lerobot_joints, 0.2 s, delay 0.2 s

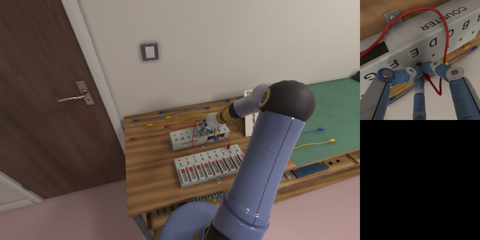R joints 47 33 20 108 43 36 -110, 555 -132 884, 46 39 -80, 56 57 60, 2, tips 0 -3 141, 11 4 145, -11 5 144. Torso joints 480. Base. Head -15 44. Camera 17 130 1509, 70 -19 -69, -26 -97 0
{"j1.pos": 47.0, "j2.pos": 33.3, "j3.pos": 20.2, "j4.pos": 107.9, "j5.pos": 43.5, "j6.pos": 35.6, "j7.pos": -110.3, "grip.pos": 1, "thumb_x.pos": 0.0, "thumb_y.pos": -2.9, "thumb_z.pos": 141.3, "index_x.pos": 11.3, "index_y.pos": 4.2, "index_z.pos": 144.8, "middle_x.pos": -10.9, "middle_y.pos": 4.6, "middle_z.pos": 144.4, "t1.pos": 480.4, "forward.pos": 0.0, "left.pos": 0.0, "turn_left.pos": 0.0, "pan.pos": -15.1, "tilt.pos": 43.9}

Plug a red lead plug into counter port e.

{"j1.pos": 46.6, "j2.pos": 33.2, "j3.pos": 20.0, "j4.pos": 107.9, "j5.pos": 43.2, "j6.pos": 35.6, "j7.pos": -109.6, "grip.pos": 3, "thumb_x.pos": 0.0, "thumb_y.pos": -3.9, "thumb_z.pos": 141.3, "index_x.pos": 12.4, "index_y.pos": 5.1, "index_z.pos": 145.0, "middle_x.pos": -12.4, "middle_y.pos": 5.2, "middle_z.pos": 144.6, "t1.pos": 479.8, "forward.pos": 0.2, "left.pos": 0.0, "turn_left.pos": 0.0, "pan.pos": -15.1, "tilt.pos": 43.9}
